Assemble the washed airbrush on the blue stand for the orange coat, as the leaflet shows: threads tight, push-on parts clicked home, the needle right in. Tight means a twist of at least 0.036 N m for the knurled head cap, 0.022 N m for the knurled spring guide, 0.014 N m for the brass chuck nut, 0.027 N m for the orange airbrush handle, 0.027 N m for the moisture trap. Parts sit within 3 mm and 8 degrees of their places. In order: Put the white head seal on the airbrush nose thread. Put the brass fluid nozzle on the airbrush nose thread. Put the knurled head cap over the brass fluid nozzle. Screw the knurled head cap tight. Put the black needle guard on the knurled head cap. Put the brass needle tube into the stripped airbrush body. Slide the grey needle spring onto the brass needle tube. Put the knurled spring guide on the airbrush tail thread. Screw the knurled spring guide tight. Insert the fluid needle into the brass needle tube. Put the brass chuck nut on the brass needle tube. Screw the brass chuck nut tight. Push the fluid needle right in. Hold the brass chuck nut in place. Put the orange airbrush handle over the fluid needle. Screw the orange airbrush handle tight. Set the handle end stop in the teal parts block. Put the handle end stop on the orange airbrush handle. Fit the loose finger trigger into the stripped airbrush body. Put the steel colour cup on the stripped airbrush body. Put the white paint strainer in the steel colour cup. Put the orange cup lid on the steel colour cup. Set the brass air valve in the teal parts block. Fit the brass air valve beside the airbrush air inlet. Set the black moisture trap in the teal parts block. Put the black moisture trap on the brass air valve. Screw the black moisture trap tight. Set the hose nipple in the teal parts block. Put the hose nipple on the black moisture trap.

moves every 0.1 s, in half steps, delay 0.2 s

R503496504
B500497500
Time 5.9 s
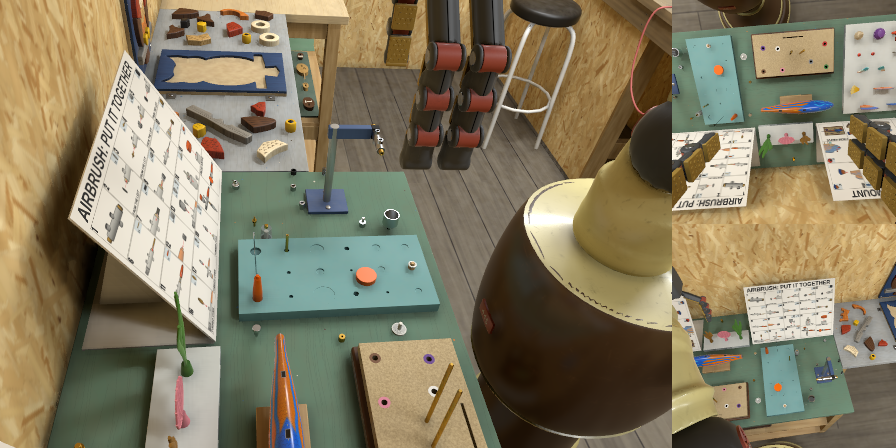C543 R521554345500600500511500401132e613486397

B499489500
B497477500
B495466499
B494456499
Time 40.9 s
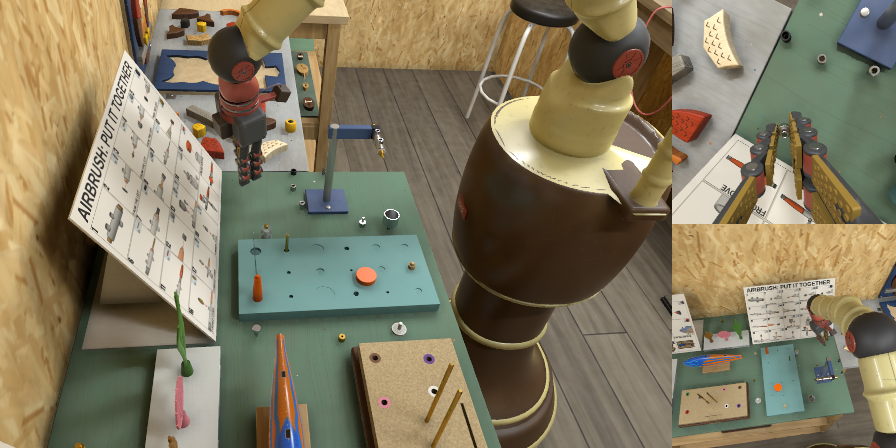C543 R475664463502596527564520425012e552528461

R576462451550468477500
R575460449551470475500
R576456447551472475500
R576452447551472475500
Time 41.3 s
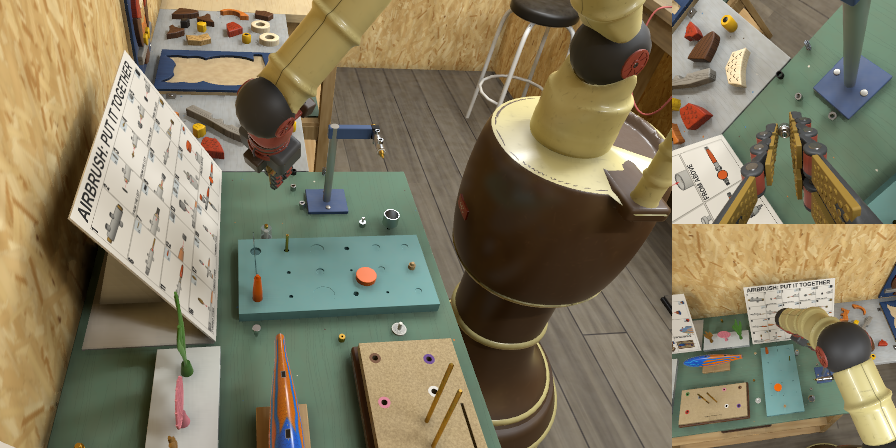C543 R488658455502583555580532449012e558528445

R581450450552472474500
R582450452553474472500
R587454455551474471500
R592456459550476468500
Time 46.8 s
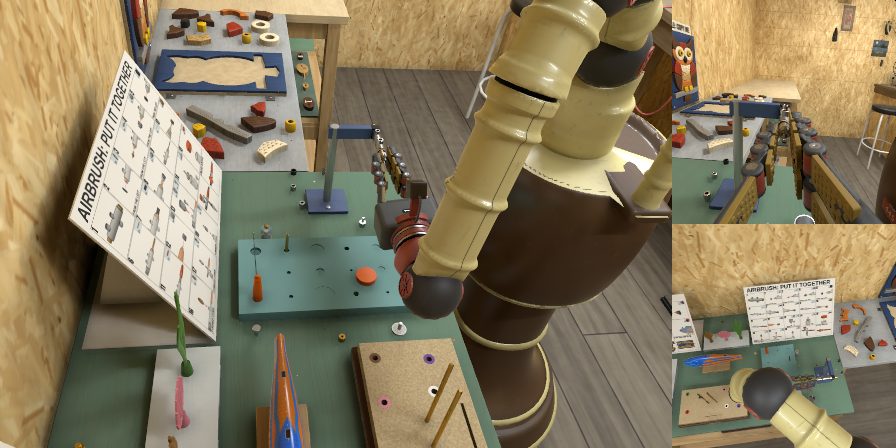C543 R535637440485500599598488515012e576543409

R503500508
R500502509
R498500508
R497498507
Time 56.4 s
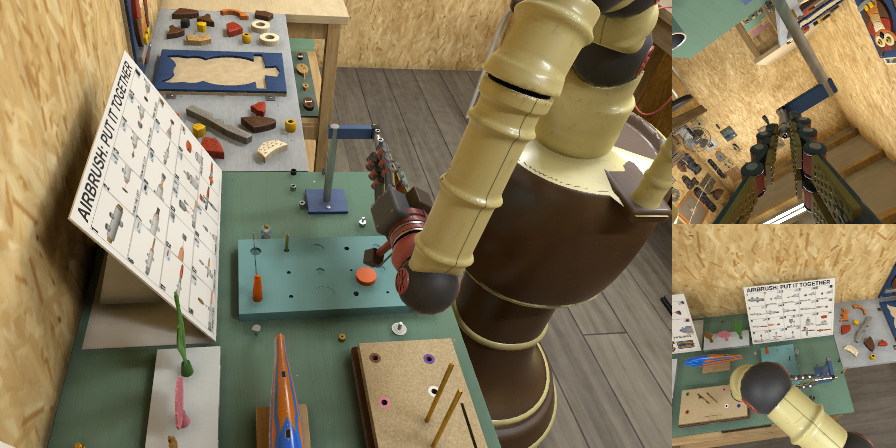C543 R535637442486500599413451488012e574541407

R501496503483500616500
R501496503483500616500
R501496503484500619500
R501496503484500619500
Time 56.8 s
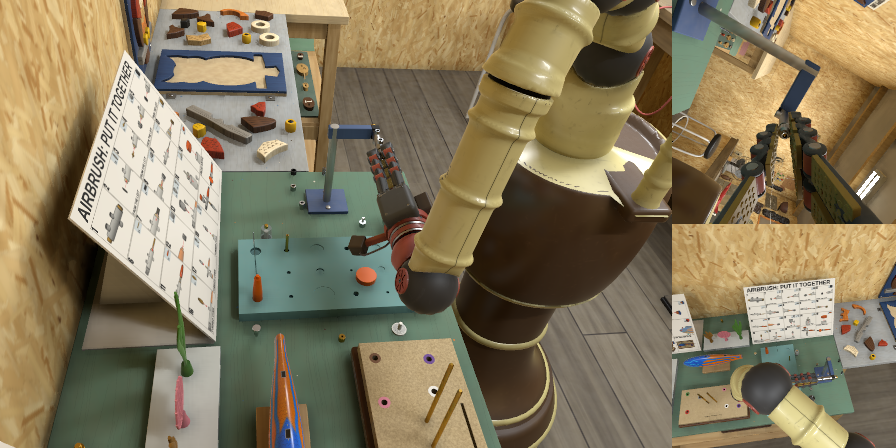C543 R535637442486500599457410494012e574542408

R501496503484500619500
R501496503483500616500
R501496503483500616500
R503496504483500618500
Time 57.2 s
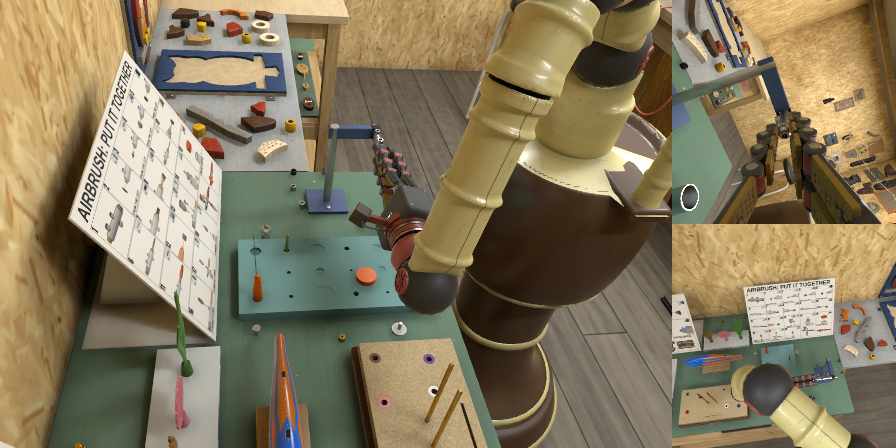C543 R535637442486500599537407505012e574542408

R503496504484500619500
R503496504484500619500
R503496504483500616500
R503496504483500616500
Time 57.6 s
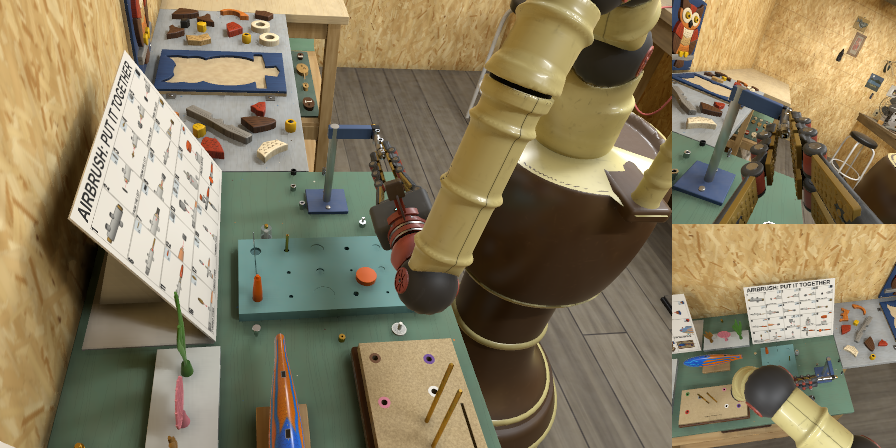C543 R535637442486500599588455512012e575543409

R503496504483500618500
R503496504483500618500
R503496504483500618500
R503498504483500618500
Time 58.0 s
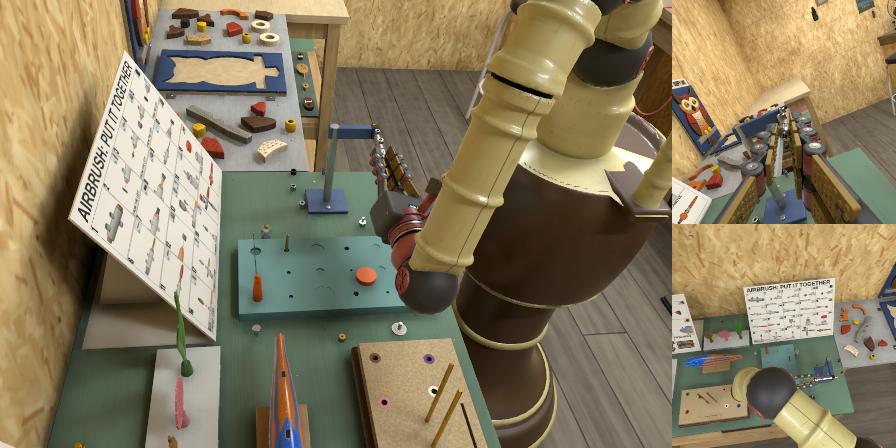C543 R535637442486500599589545513012e576543410

R503498504483500618500
R503498504483500616500
R503498504483500616500
R503498504483500618500
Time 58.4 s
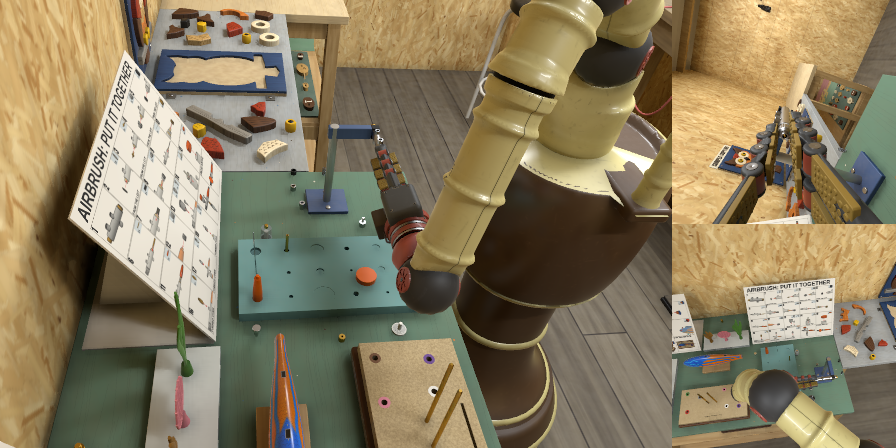C543 R535636442486500599527596504012e577544411

R503498504481500617500
R503498504481500617500
R501498503483500618500
R502498501483500618500
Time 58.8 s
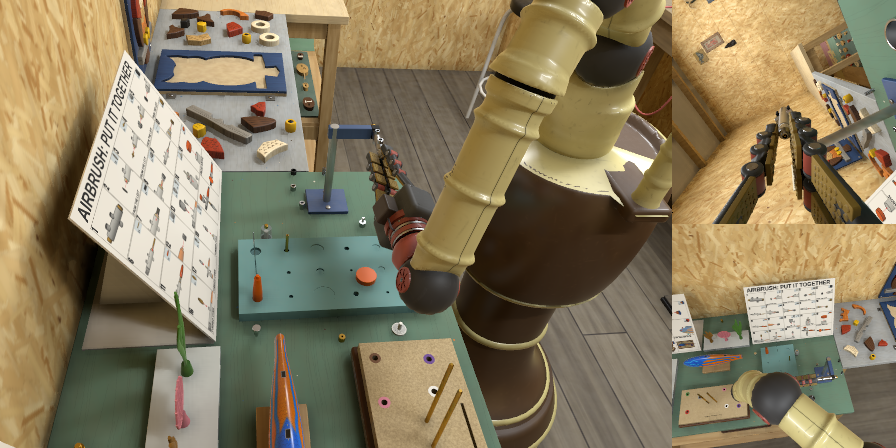C543 R535637442486500599448585493012e578545413

R502498501483500618500
R502498501484498610514
R501498503489498572509
hold
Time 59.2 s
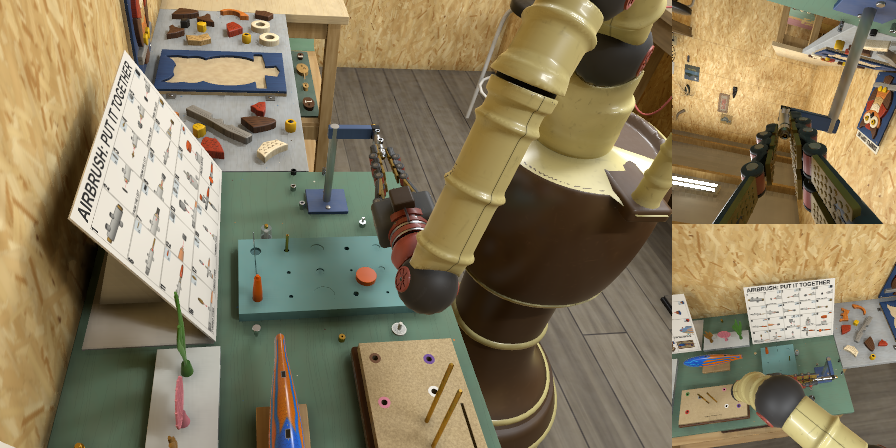C543 R535637442486500599403519487012e579546414

hold
R502498501500500500500
hold
hold
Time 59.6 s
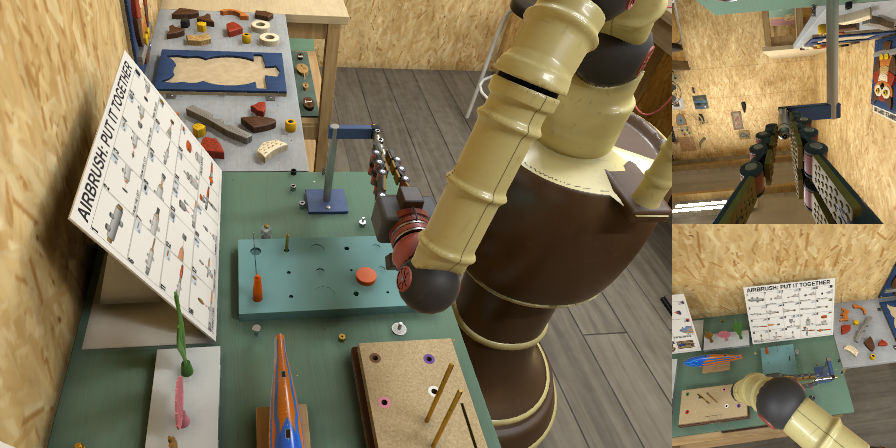C543 R535637442486500599401497486016e580547415

R503496504
R503496504502500492500
R501496503506500454500
R502496501512500413500
R502496501515500388500
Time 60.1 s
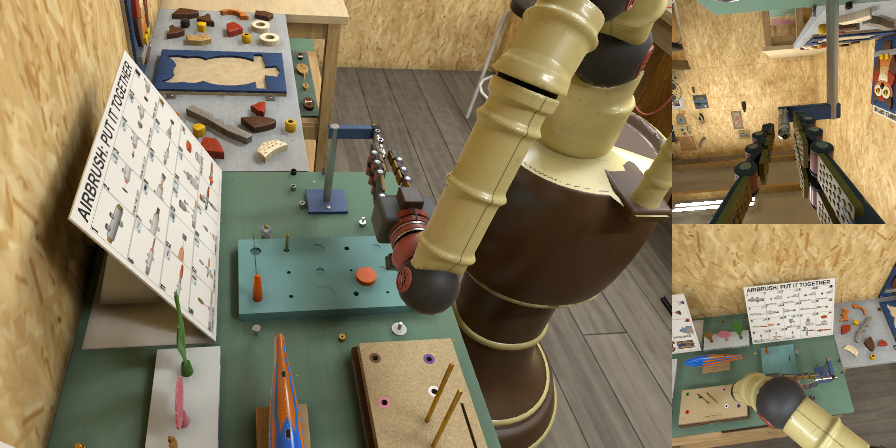C543 R535637442486500599401499486021e580547415

R503496504517500384500
R501496503517500384500
R501498503517500384500
R502496501516500381500
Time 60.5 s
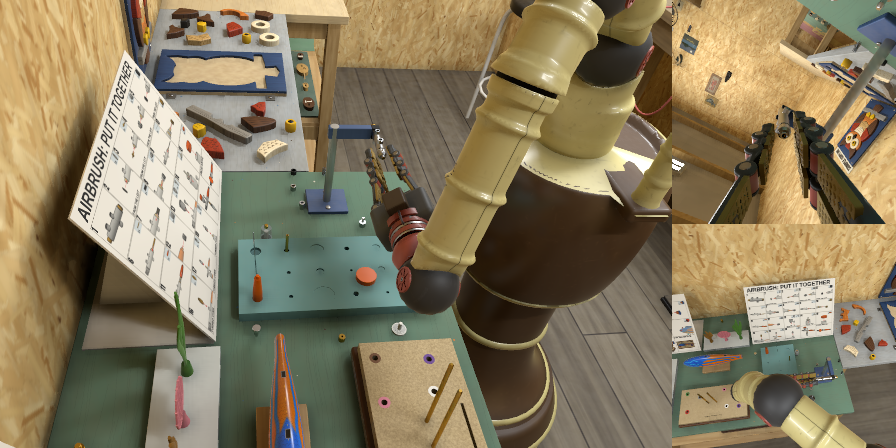C543 R535637442486500599423563489021e579545414

R501496503516500381500
R501496503517500384500
R501498503517500384500
R501498503517500384500
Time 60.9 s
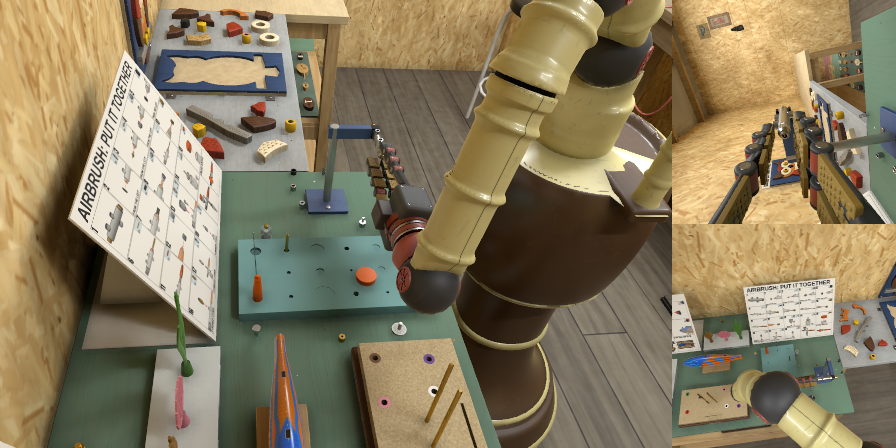C543 R535637442486500599485599498021e578544412

R503498504517500382500
R503496504517500382500
R502496501515500383500
R502498501515500383500
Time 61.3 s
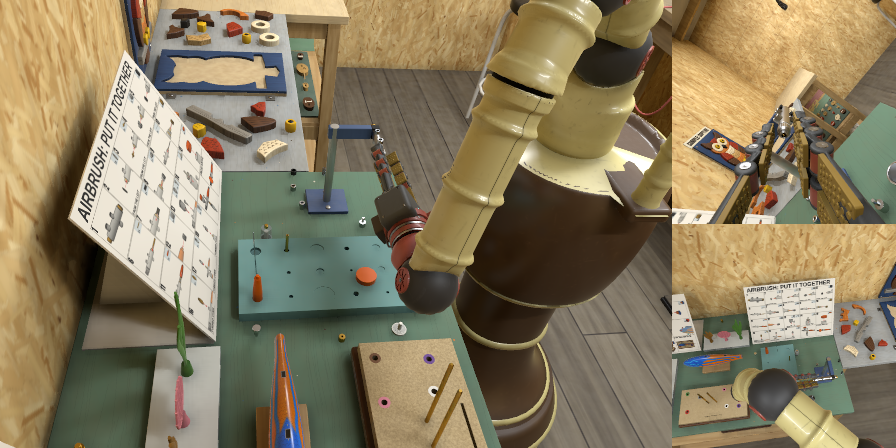C543 R535637442486500599569571510021e576544411

R501498503517500384500
R503498504517500382500
R501498503517500384500
R504498502515500383500
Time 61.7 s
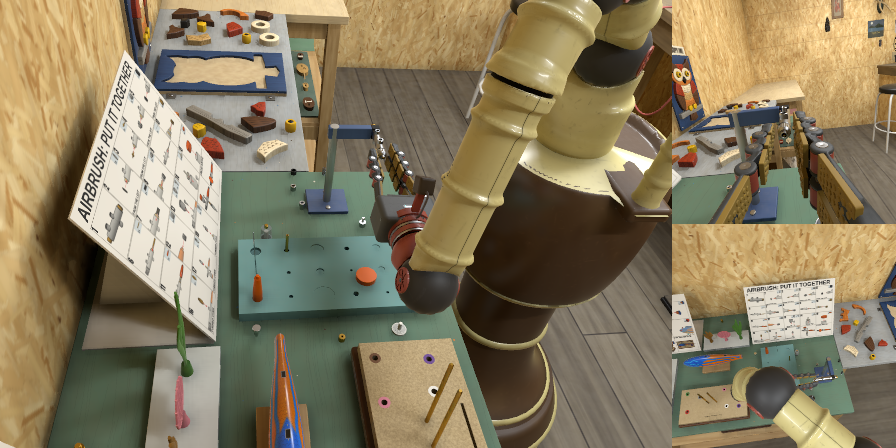C543 R535637442486500599599497514021e575543410

R504496502515500383500
R504496502515500383500
R503496504517498384500
R503498504517498382500
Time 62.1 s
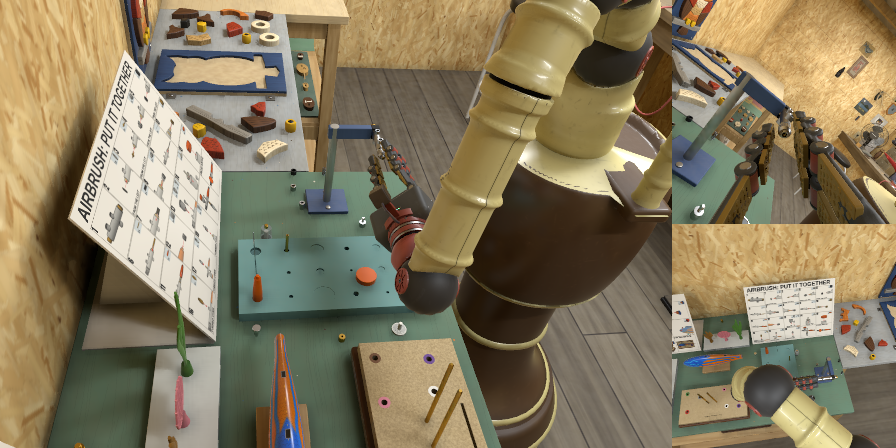C543 R535637442486500599565424509021e575542409

R501496503516500381500
R502496501515500383500
R503496504517500384500
R504498502517500384500
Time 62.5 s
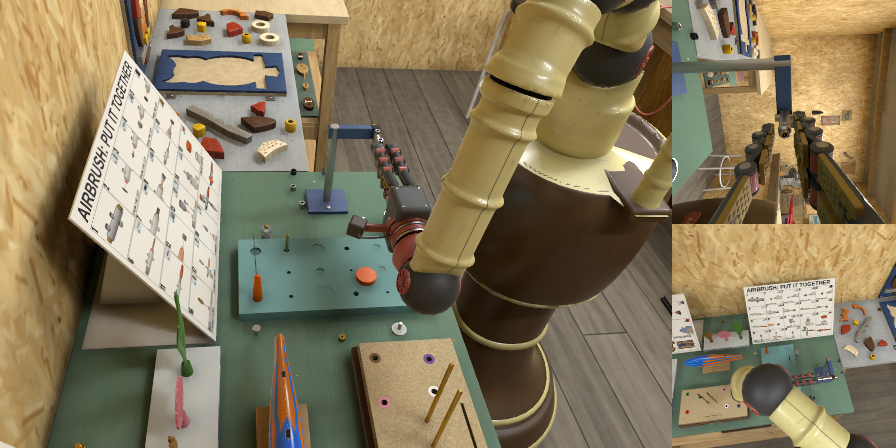C543 R535637442486500599488401498021e574542408

R504496502516500390488
R501496503510500427500
hold
hold
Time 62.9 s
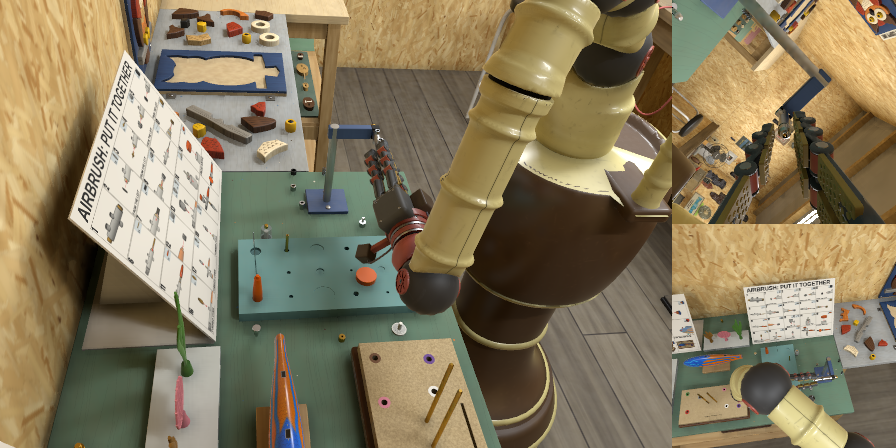C543 R535637442486500599421440489021e574541407

hold
hold
hold
R502496501500500500497
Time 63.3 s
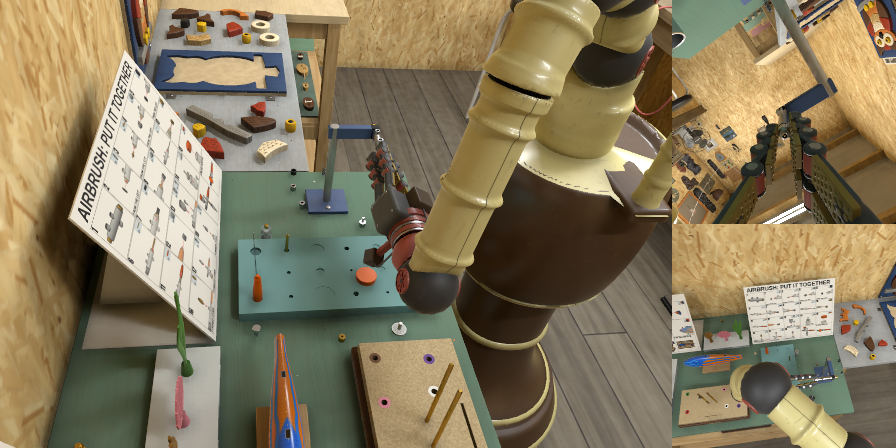C543 R535637442486500599414451488012e574541407

R502496501500500500497
R502496501500500500497
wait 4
R502496501494500546500
R501498503488500592500
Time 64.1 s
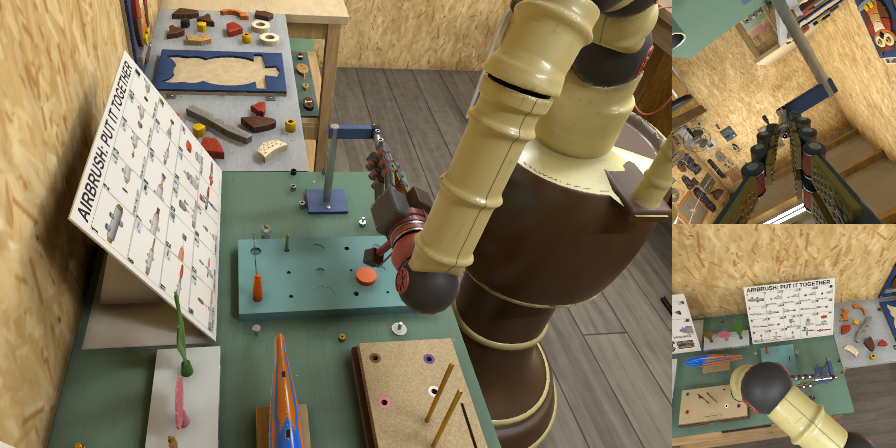C543 R535637442486500599413451488012e574541407

R501498503483500616500
R501496503483500618500
R501496503483500618500
R502496501484500619500
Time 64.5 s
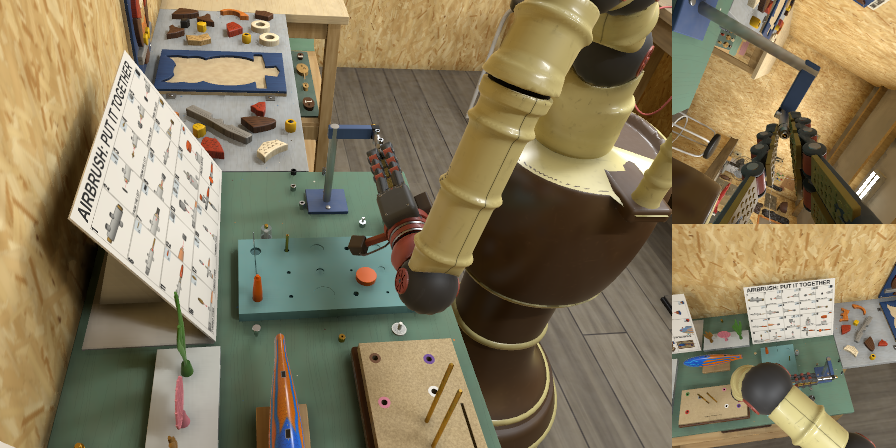C543 R535637442486500599456410494012e574542408

R502496501484500619500
R502496501485500617500
R502496501483500616500
R502496501483500618500
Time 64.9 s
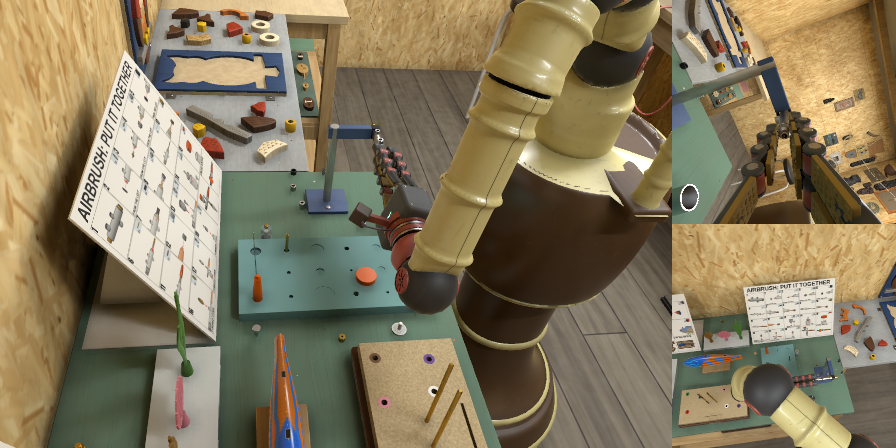C543 R535637442486500599537407505012e574542408

R504496502483500618500
R504496502484500619500
R504496502485500617500
R504496502483500618500
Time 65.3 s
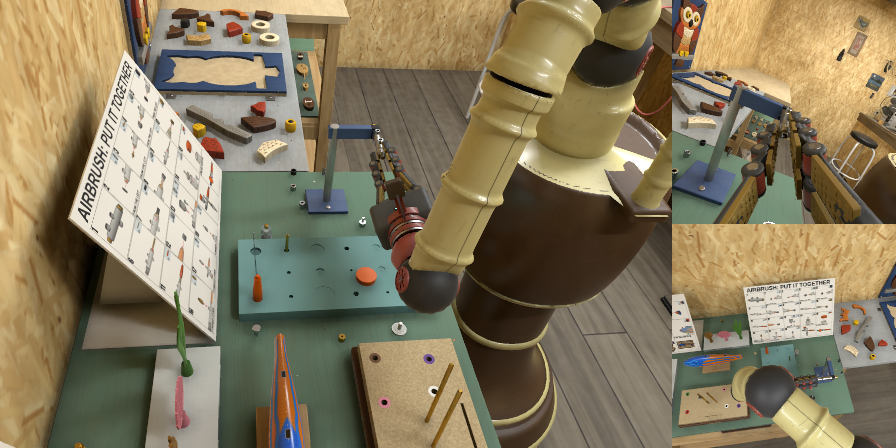C543 R535637442486500599592464513012e575542409

R504496502483500618500
R504496502483500618500
R504496502483502616500
R504496502483500616500
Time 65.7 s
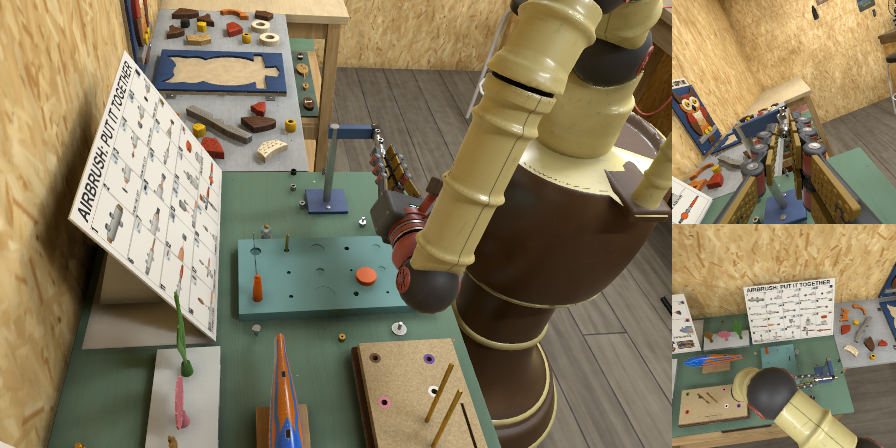C543 R535637442485500599588545513012e576543410

R504498502483500618500
R504498502483500618500
R504498502483502618500
R504498502483502618500
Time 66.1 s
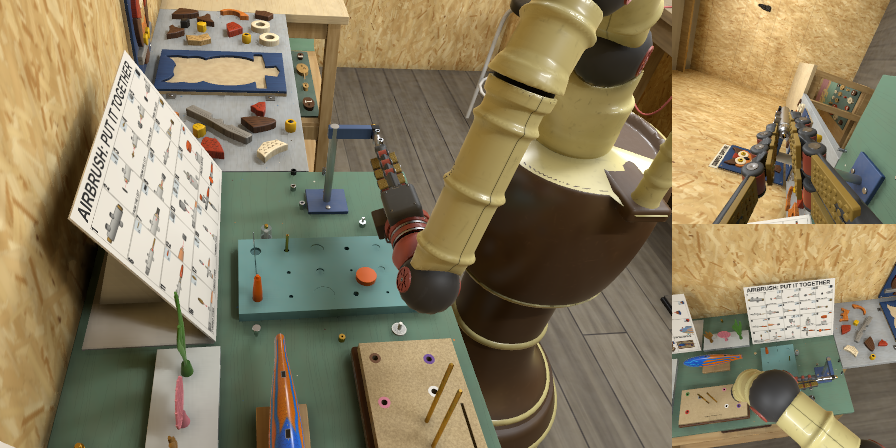C543 R535637442485500599527596504012e577544411

R504498502483500618500
R504498502483500618500
R502498501483500616500
R502498501482500615500
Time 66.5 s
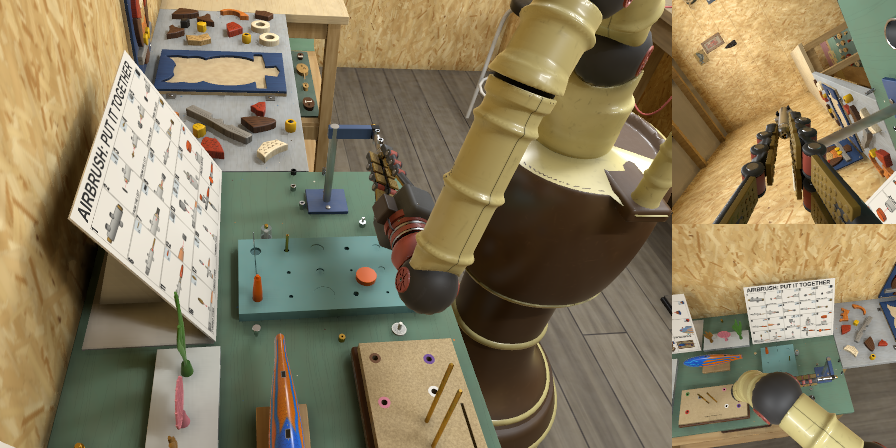C543 R535637442486499599448585493012e578545413

R502498501483498618500
R502498501483498611510
R502498501489500572500
R502498501495500529500
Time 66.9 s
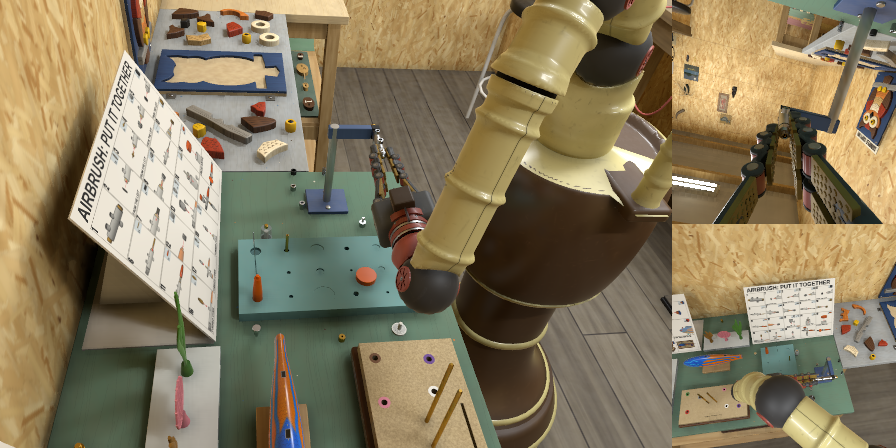C543 R535637442486499599403519486012e579546414

hold
hold
hold
R503496504499500493500
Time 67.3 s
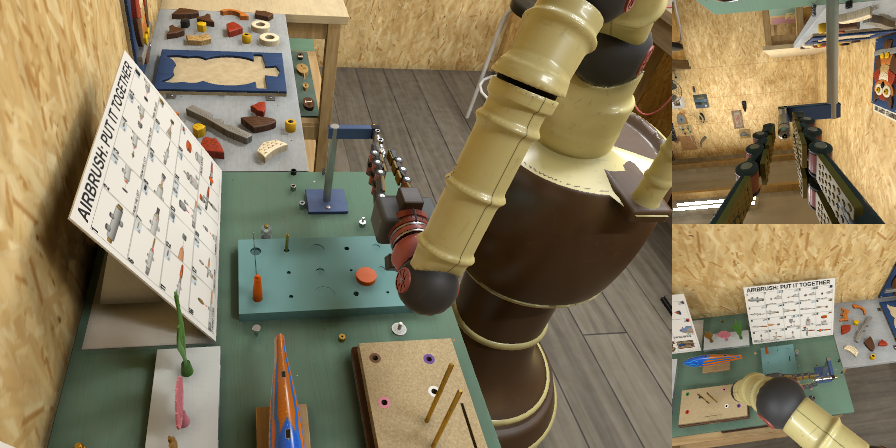C543 R535637442486499599401497486022e580547415

R503496504506500454500
R502496501512500413500
R502496501515500388500
R502496501515500383500
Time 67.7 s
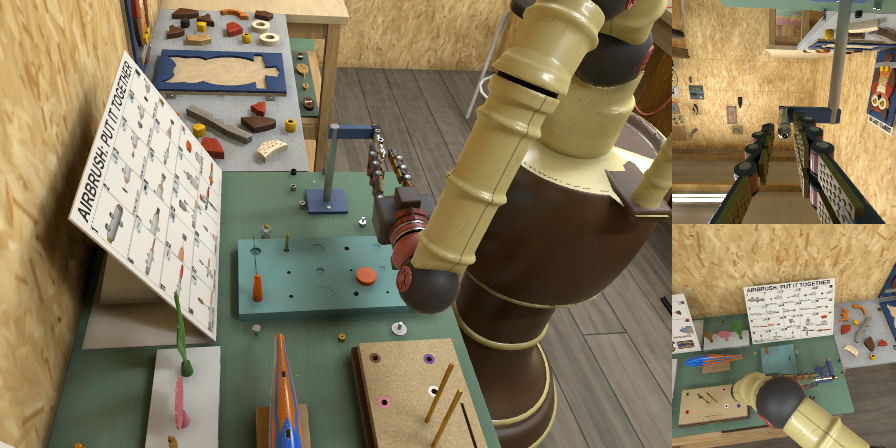C543 R535637442486500599403518486022e580546415

R503496504517500384500
R501496503517500384500
R501498503517500382500
R501496503516500381500
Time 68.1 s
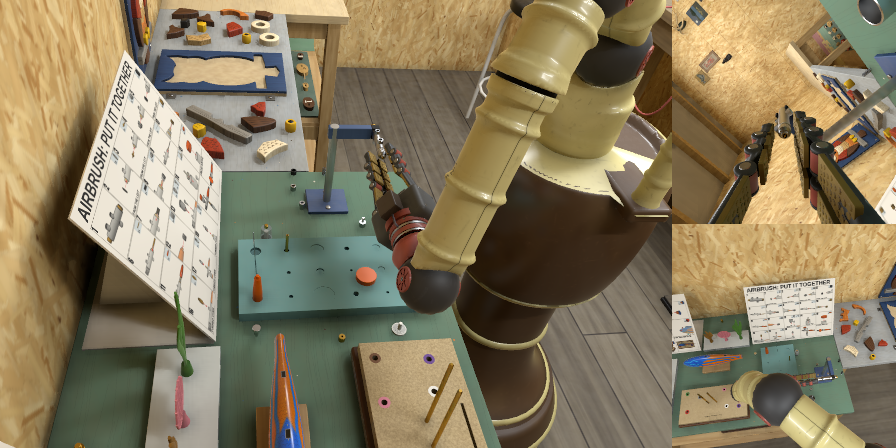C543 R535637442486500599446584492022e579545413

R503498504516500381500
R501496503515500383500
R501498503517500384500
R501496503517500384500
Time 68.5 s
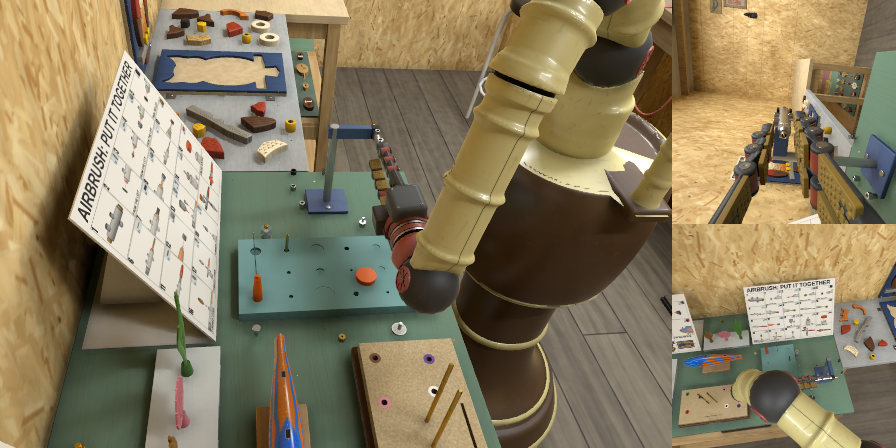C543 R535637442486500599526597503022e577544412

R501498503517500384500
R502496501517498384500
R504498502515498383500
R504498502516500381500
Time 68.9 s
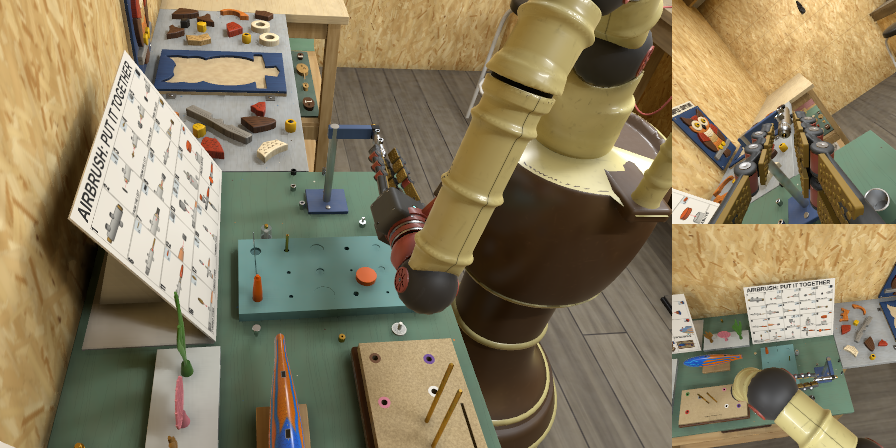C543 R535637442486500599587547512022e576543411

R501498503517500382500
R501498503517500384500
R501498503517500384500
R503496504515500383500
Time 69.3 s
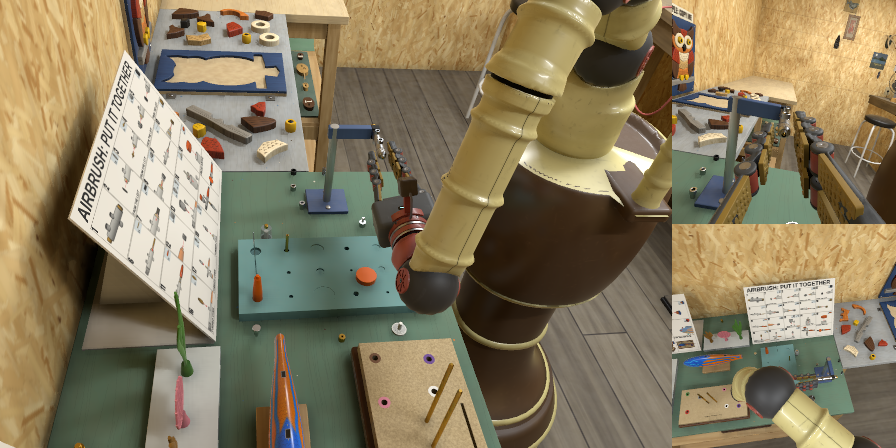C543 R535637442486500599593466513022e575543409

R503496504516500381500
R504496502515500383500
R504498502517498384500
R502496501517498384500
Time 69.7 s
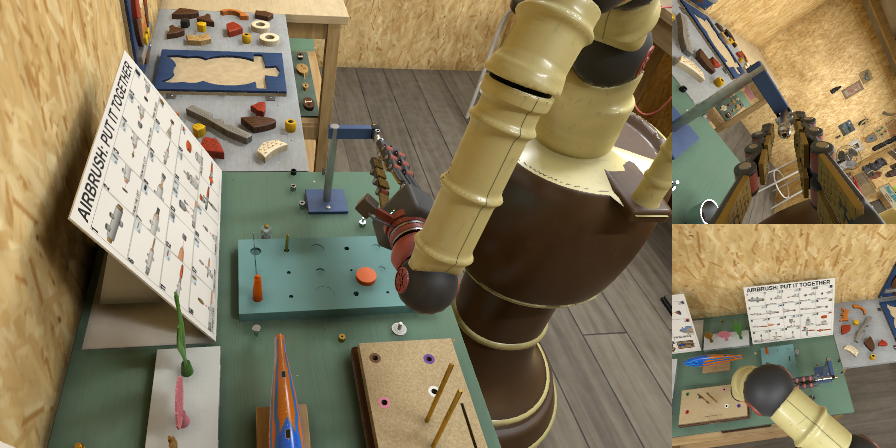C543 R535637442486500599538408505022e575542409

R503496504517500382500
R503496504517500382500
R503498504515500383500
R502496501513500391488
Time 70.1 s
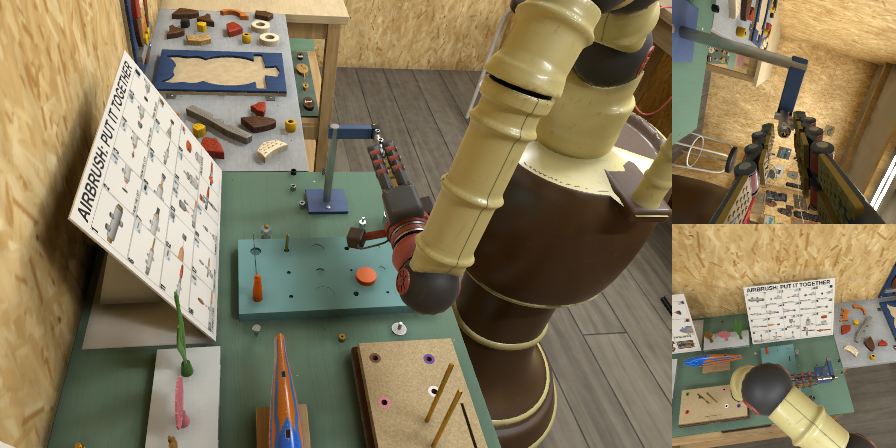C543 R535637442486500599458409494022e574542408

R504496502509500429500
R503496504505500471500
hold
R501498503
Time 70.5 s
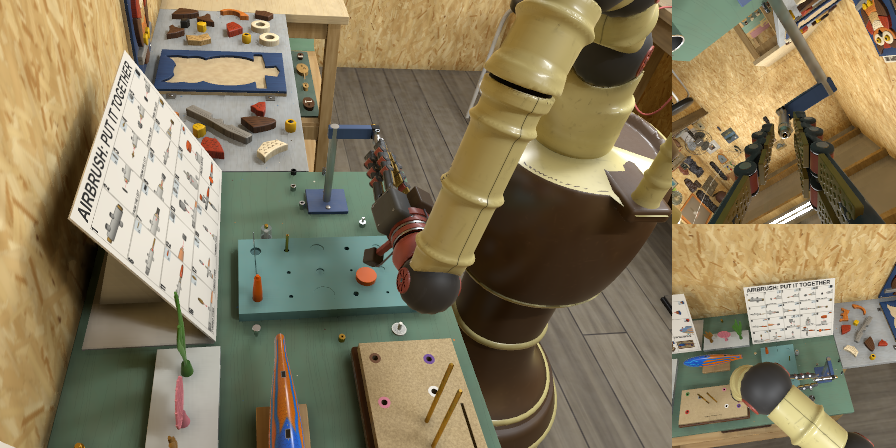C543 R535637442486500599414451488022e574541407

hold
R502498501500500500496
hold
R502498501500500500496
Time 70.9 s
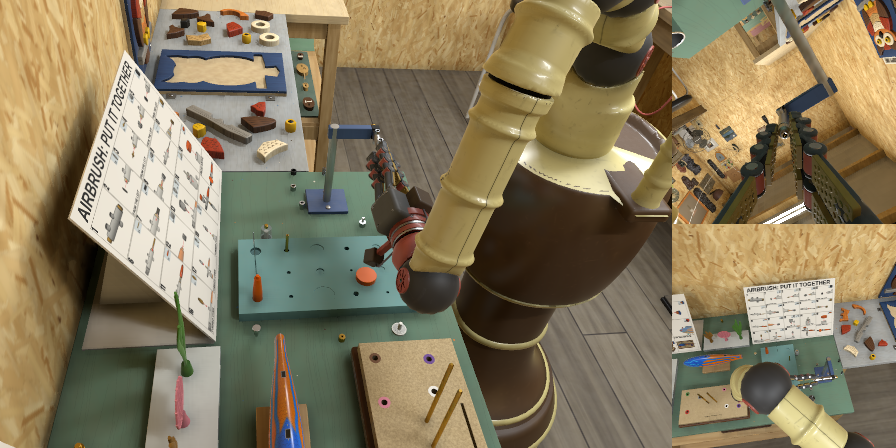C543 R535637442486500599414451488013e574541407

hold
hold
R502498501491500547500
R502498501485500593500
R502498501483500618500
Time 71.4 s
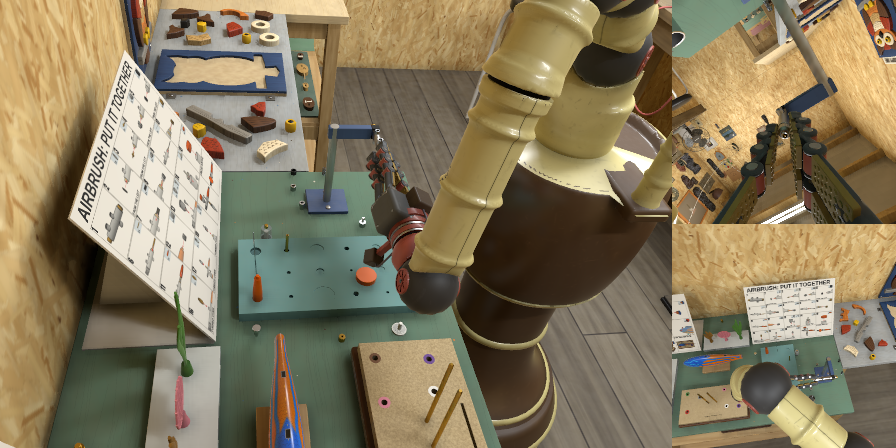C543 R535637442486499599414450488012e574542407

R502498501484500620500
R502498501484500620500
R502496501482500619500
R502496501483500618500
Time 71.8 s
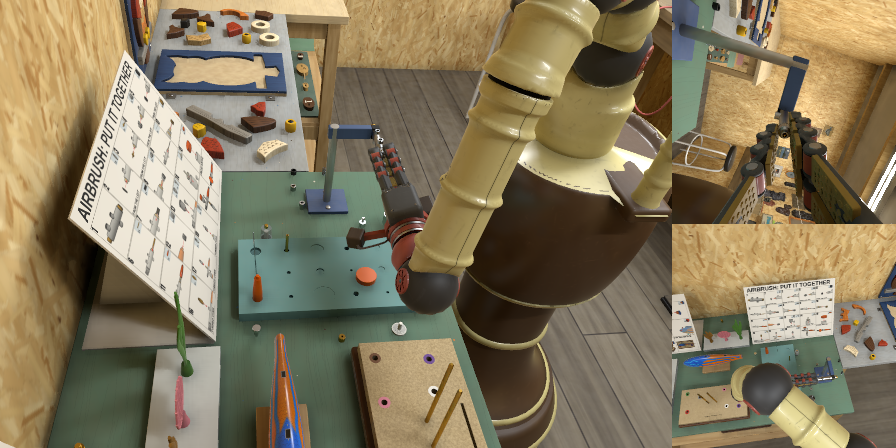C543 R535637442486500599477403496012e574542408

R502496501483500618500
R502496501484500619500
R502496501484500620500
R502496501484500620500
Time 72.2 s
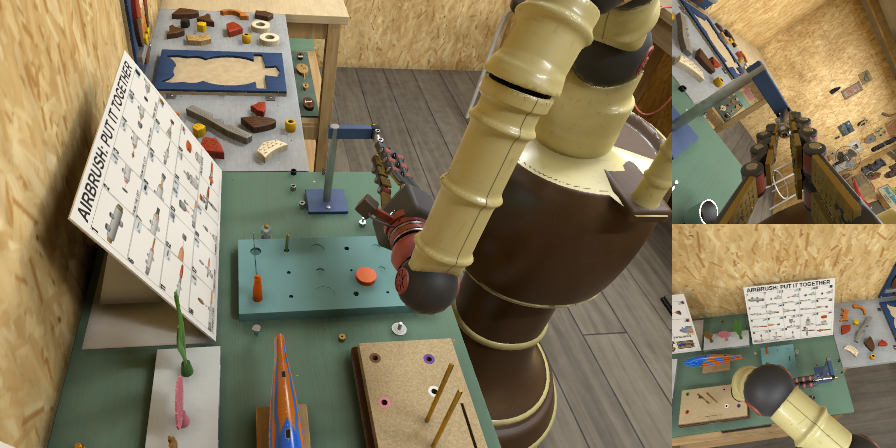C543 R535637442486500599547412507012e575542409

R502496501482500619500
R504496502483500618500
R504496502483500618500
R504496502484500620500
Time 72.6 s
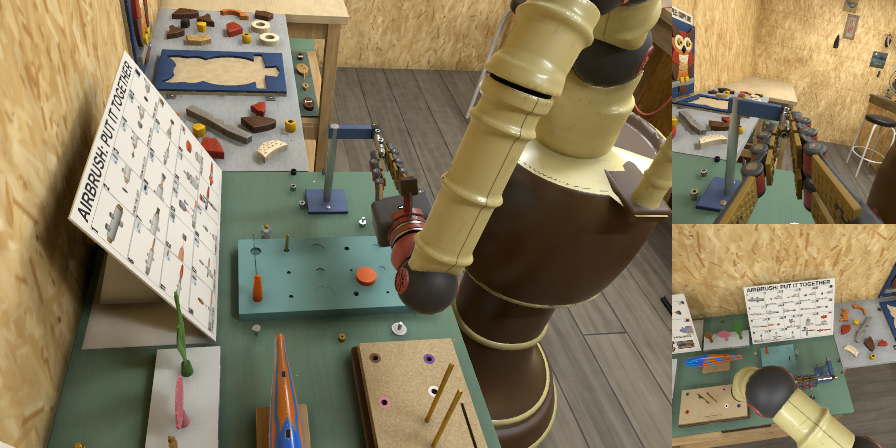C543 R535637442486500599598488514012e575543410

R504496502483500611514
R504496502489500572509
R504496502495500531500
hold
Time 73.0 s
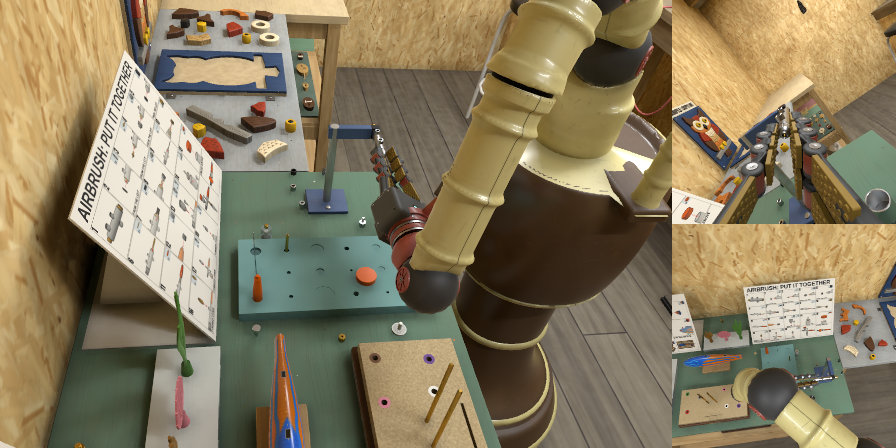C543 R535637442485500599578562511012e576543411

hold
hold
hold
R501498503502500496500
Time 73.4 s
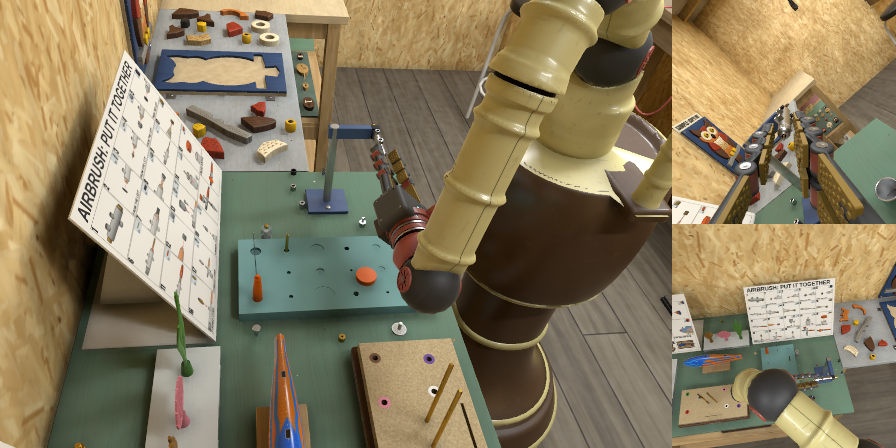C543 R535637442485500599574567511021e577543411

R502498501500500496488
hold
hold
hold
R503496504500500500495
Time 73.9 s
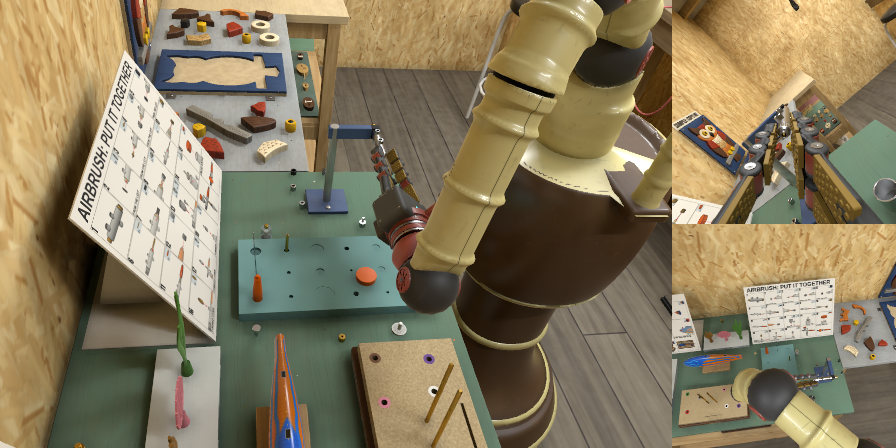C543 R535637442485500599575565511013e577543411

hold
R503496504500500500504
hold
hold
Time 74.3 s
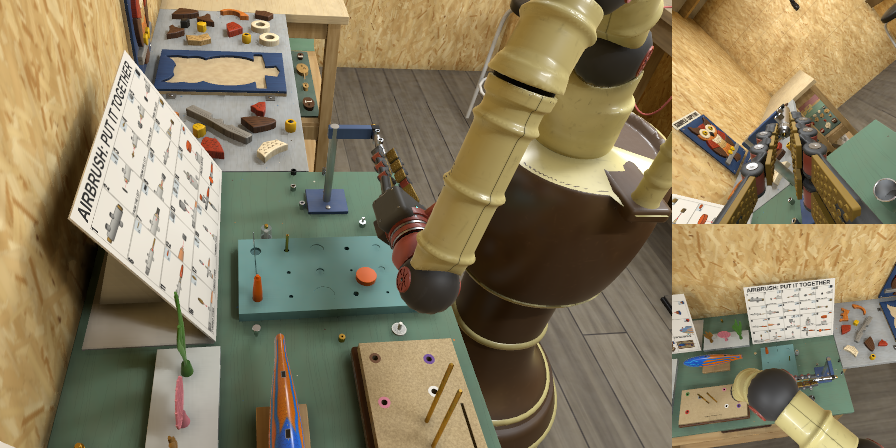C543 R535637442485500599575565511012e577543411

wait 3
R503496504497502521500
R503496504495502544500
R503496504492500560500
R503496504491500566500
R503496504489500570500
